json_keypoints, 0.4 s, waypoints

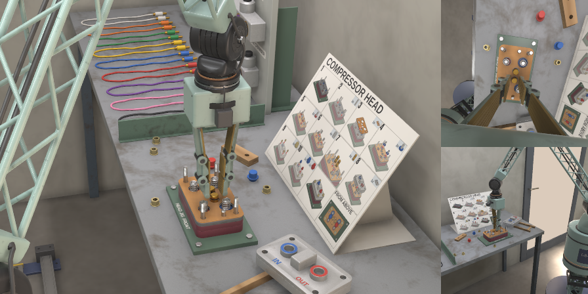R 93 -693 92, 0 0 -100, -65 -76 0, 25. Base. Camera -591 392 930, 45 -74 -50, -84 -54 3
{"arm": {"points": [92.8, -692.8, 211.6, 107.5, -675.6, 91.6, 78.1, -709.9, 91.6]}, "base": [0.0, 0.0, 0.000]}

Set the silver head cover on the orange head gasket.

{"arm": {"points": [35.6, -675.1, 244.9, 68.0, -631.0, 124.7, 3.3, -720.2, 125.1]}, "base": [-0.1, 0.1, 0.001]}
